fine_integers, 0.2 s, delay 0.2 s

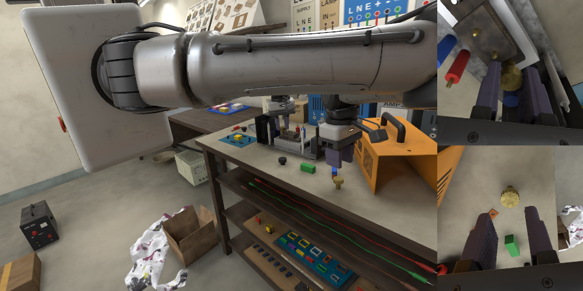R 456 -297 91, 0 0 -100, -100 8 0, 32. L 588 19 88, 0 0 -100, -77 64 0, 22. Base. Camera -65 -604 395, 46 81 -37, 83 -54 -16
45588,-29679,9112,-21306,23051,13,3214,58799,1850,8829,13320,-28446,20,2216,0,0,0

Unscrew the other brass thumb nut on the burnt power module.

45572,-29610,9047,-21324,23040,27,3214,58767,1921,8808,21428,-22970,24,3716,2,13,-1
